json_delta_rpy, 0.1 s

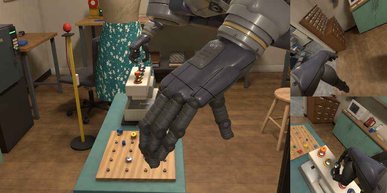R 450 -544 265, -5 13 -99, 94 34 0, 11, tips 18 28 107, 18 63 109, 7 45 63, -10 43 56, -22 42 51. L 379 469 452, 0 0 -100, -96 -29 0, 96, tips 15 12 123, 21 -106 124, 4 -106 125, -13 -107 122, -28 -104 102. Base. Camera 437 805 661, 0 -92 -39, -100 2 -4

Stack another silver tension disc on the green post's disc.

{"right": {"position": {"x": 1.2, "y": -5.5, "z": -3.9}, "rotation": {"roll": 0.2, "pitch": 0.0, "yaw": 0.1}, "grip": 0.00}}
